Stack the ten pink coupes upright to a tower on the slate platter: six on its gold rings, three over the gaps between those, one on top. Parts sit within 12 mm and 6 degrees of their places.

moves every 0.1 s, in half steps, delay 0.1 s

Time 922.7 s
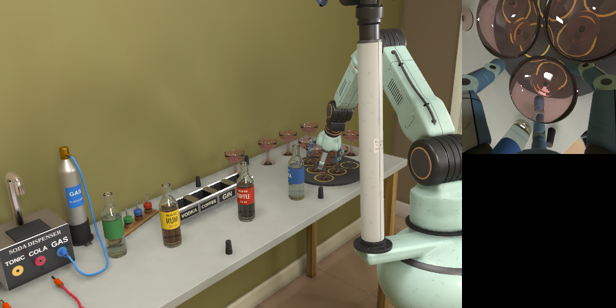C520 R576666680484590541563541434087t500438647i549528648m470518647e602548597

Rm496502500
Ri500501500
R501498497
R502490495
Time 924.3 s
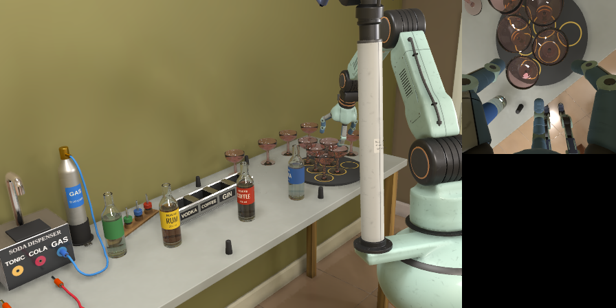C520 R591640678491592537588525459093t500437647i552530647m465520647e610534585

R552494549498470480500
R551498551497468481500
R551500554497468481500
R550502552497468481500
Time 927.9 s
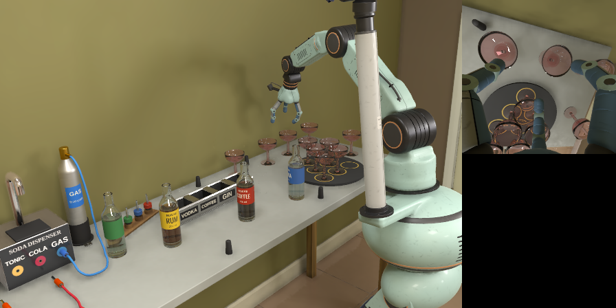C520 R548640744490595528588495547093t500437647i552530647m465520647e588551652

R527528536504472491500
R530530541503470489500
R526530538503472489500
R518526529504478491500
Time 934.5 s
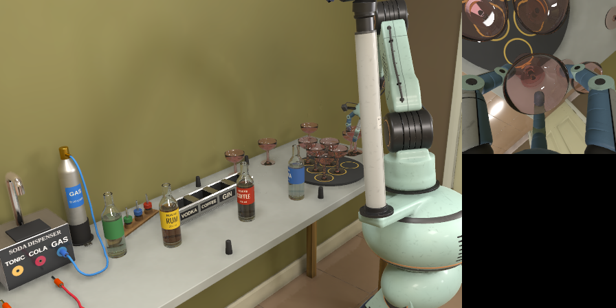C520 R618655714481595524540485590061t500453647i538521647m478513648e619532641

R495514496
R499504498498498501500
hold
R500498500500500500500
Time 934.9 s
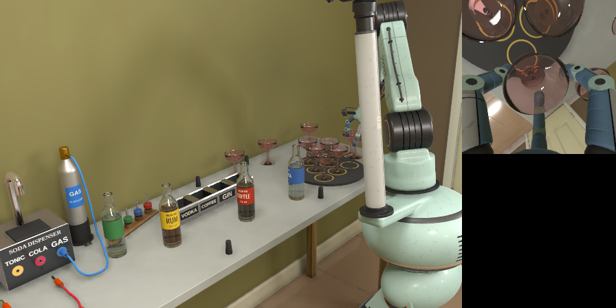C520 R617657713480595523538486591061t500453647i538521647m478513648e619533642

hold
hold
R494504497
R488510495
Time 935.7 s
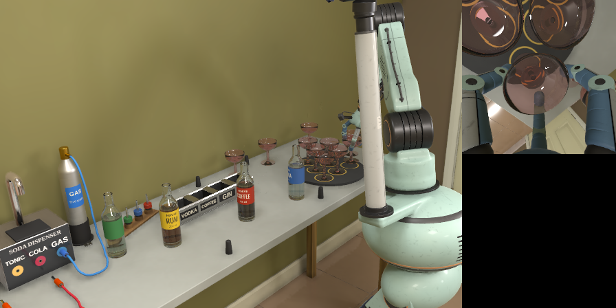C520 R613662712480595523538486591061t500453647i538521647m478513648e617534643

R496518497
R499512498
hold
hold
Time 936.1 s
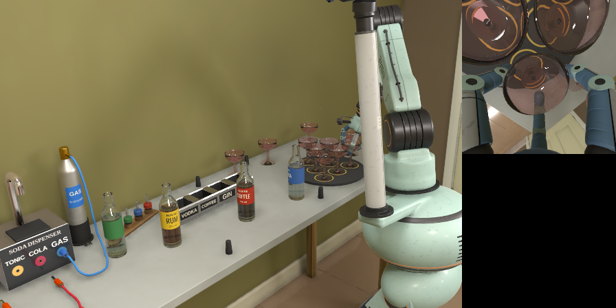C520 R612665711480595523538485591061t500453647i538521647m479513648e617536646

Rt500490500i507504501m496502500
hold
Rt500490499i507504500m497502499
Rt500490499i507505500m497502499
Rt500494500i506505500m497502499
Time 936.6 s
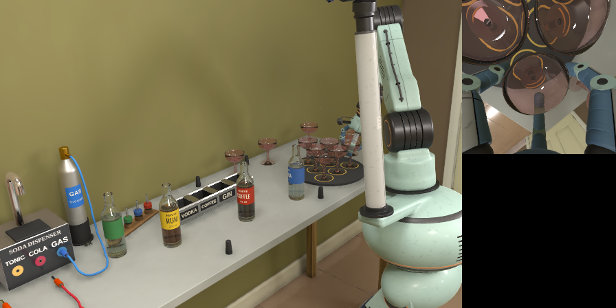C520 R612665711480595523538486591075t500443646i544524648m476514648e617536646

Rt500497500i506504499m496502499
Rt500499501i504503499m496502500
Ri503502499m495502500
Rm495503500
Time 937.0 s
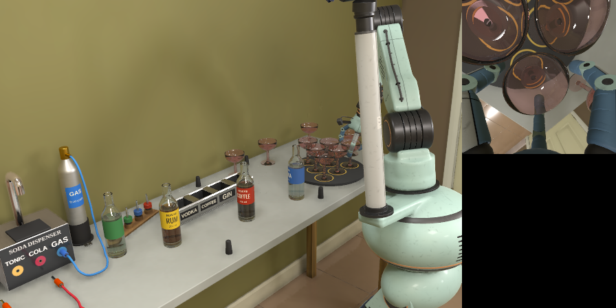C520 R612665711480595523538486591086t500438646i551529647m472517647e617536646

Rm495503500
Rm495503500
Rm496502500
hold
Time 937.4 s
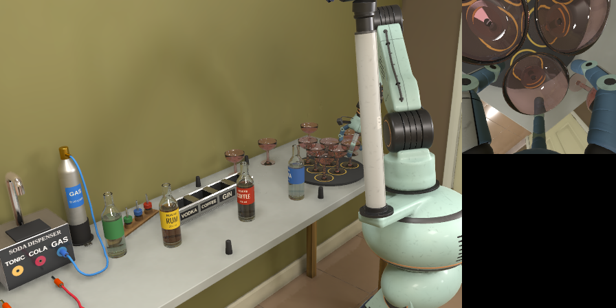C520 R612665711480595523538486591091t500437647i552530647m467519647e617536646

R502490499
R504476495
R509452488500502500500
R509434483500506500500
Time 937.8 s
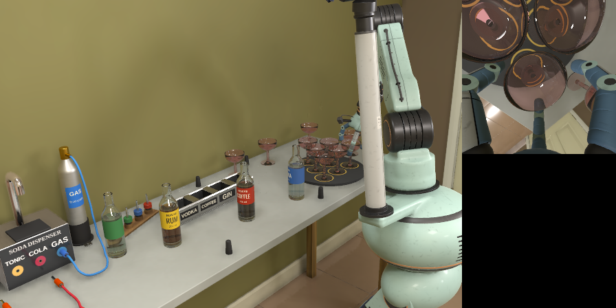C520 R613663711480595523538486591093t500437647i552530647m465520647e617535644

R484428488499514503500
R451438498497522506500
R422450507496526509500
R405460514497526511500
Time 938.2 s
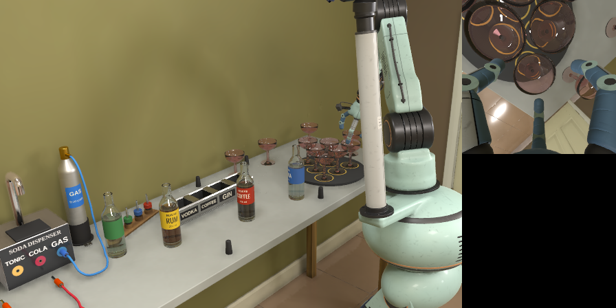C520 R609649708480595525547487587093t500437647i552530647m464520647e615528633

R399466515497524511500
R397472516497526511500
R393476518497528511500
R393482518497528511500
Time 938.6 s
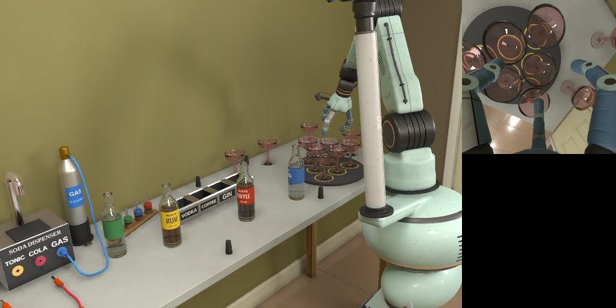C520 R585641712479594527566494575093t500437647i552530647m464520647e606527630

R396490519497528511500
R394498523496532514500
R397510525498532513500
R400520526498534513500
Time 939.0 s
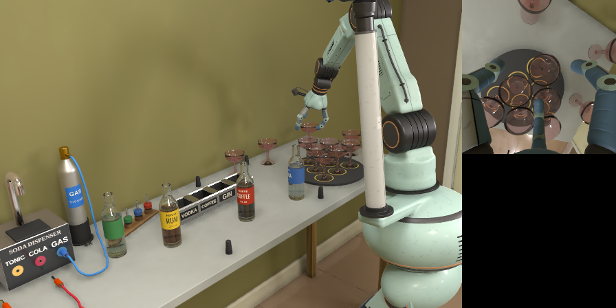C520 R562639717478593529581501558093t500437647i552530647m464520647e598530634

R403528527498534513500
R409532525498534513500
R420532524497532511500
R430530523499530510500
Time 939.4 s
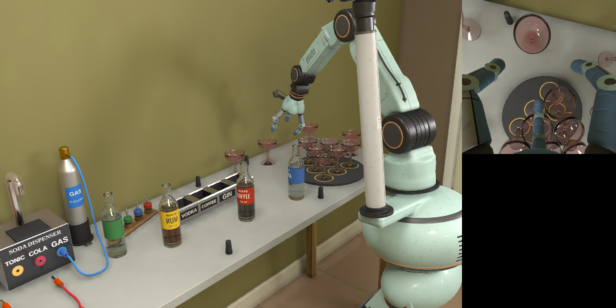C520 R542645722478592533593509536093t500437647i552530647m464520647e588539640

R451522518499522507500
R470516512498514505500
R489508504500508504500
hold
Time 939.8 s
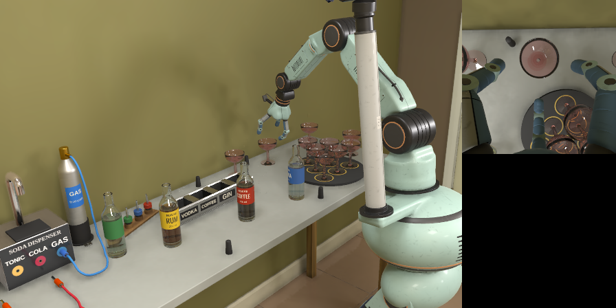C520 R533649726479591535596514522093t500437647i552530647m464520647e584544643

R500500500
hold
hold
R498510505
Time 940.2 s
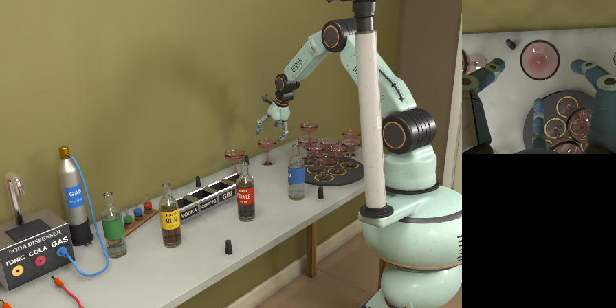C520 R532650726478591536597515522093t500437647i552530647m464520647e584544643

R495526512
R489546522
R486562528501500497500
R486564528
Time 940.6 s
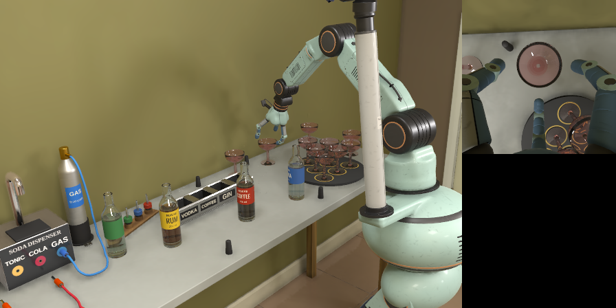C520 R531657729479591535597514522093t500437647i552530647m464520647e582548646

R487554521
R492538514
R495522507
R497510504
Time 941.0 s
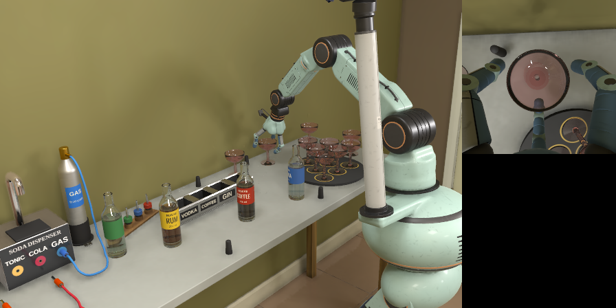C520 R528667734479591536597513522093t500437647i552530647m464520647e578558652

hold
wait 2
Rt500511501i493496501m504498501
hold
Rt500510500i493496500
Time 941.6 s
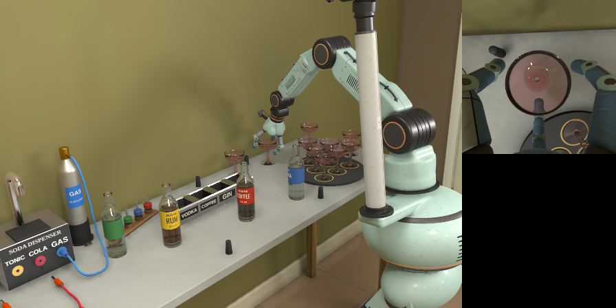C520 R528668734479591536597513522091t500439647i551529647m465520647e578559653

Rt500506499i493496500m505497500
Rt500504499i493496500m505497500
Ri493496499m505497499
Ri493496500m505497500
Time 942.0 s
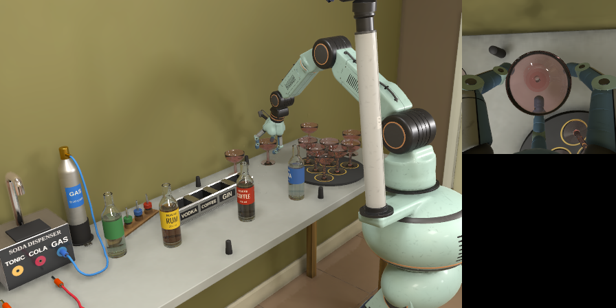C520 R528668734479591536597513522072t500450647i542524647m470517648e578559653

Ri493496499m505497499
Rt500502500i493495499m505497500
Rm504498499
Rt500504499i494494499m505497499
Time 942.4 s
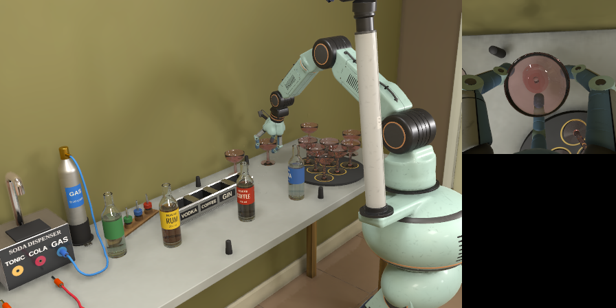C520 R528668734479591536597513522065t500450647i538523647m475514647e578559653

Rm506497499
R500498500t500505499i494493499
R502488499498500501500
R503474498
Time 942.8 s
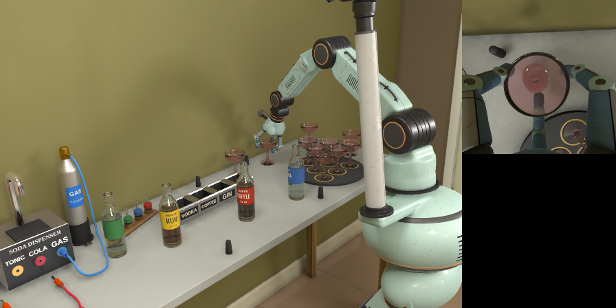C520 R528667734479591535597514522064t500451646i538522647m476513648e578558653

R510450497
R518430495
R524428494500502500500
R524442494
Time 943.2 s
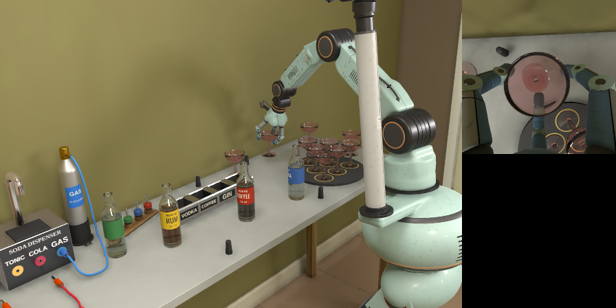C520 R532654733479591536597514521064t500451646i538521647m477513648e582550648

R515468494
hold
hold
R498500501500502500500
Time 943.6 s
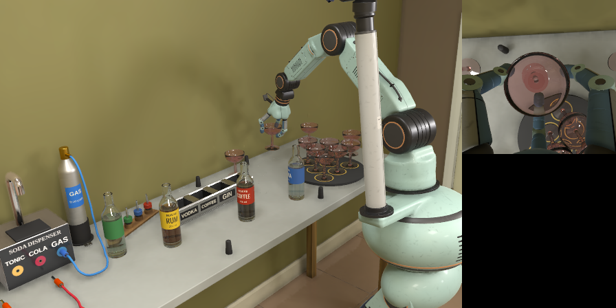C520 R534650732479591535597514521064t500451646i538521647m477514648e584547647

hold
hold
R510482497
R524460494500502500500
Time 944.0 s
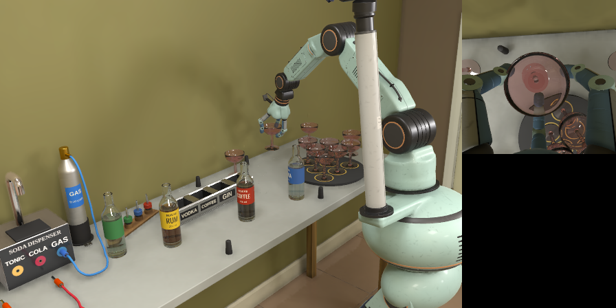C520 R534649732480591536597514520064t500451646i538521647m477514648e584546646

R546438484500506500500
R564426476500510500500
R581430469499512498500
R590444464499512498500
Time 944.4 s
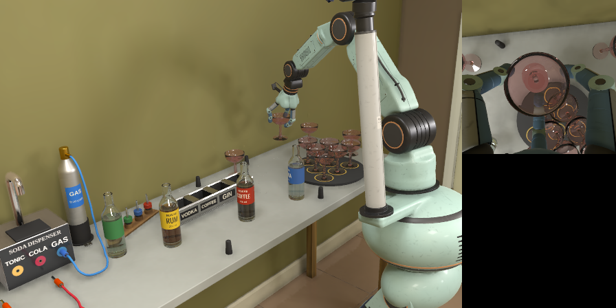C520 R545636728481591537598514515064t500451646i538521647m477514648e590538640

R598464462499516498500
R603478459499518498500
R604490456499518498500
R604496456499520498500
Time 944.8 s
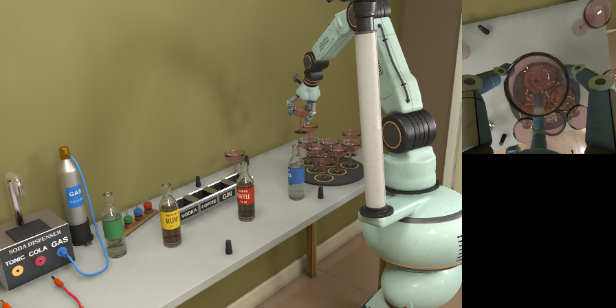C520 R566629719486591539599513504064t500451646i538521647m477514648e600527628

R604500456497522499500
R604500456497522499500
R594504459499522498500
R582508466499520498500
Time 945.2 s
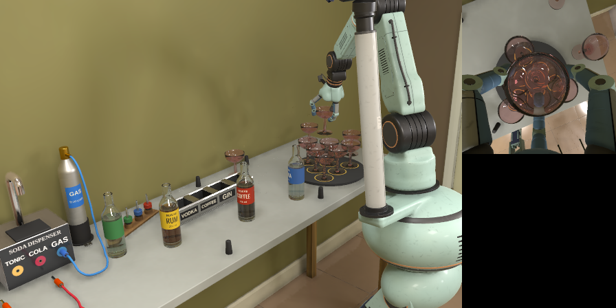C520 R588629710492591540598514488064t500451646i538521647m477514648e607521618

R558514477499514498500
R532514487499508498500
R512510493
R503502498
